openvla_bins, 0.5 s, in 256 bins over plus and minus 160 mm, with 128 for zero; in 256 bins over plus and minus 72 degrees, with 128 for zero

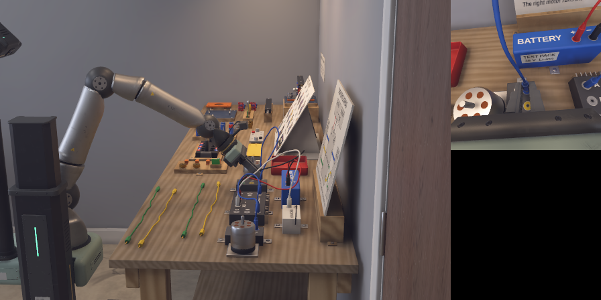R 106 75 2046, 73 68 12, -9 27 -96, 11. Base. Camera 670, -2 -97 -26

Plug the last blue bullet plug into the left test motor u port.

127 140 131 128 128 129 0 128 128 128
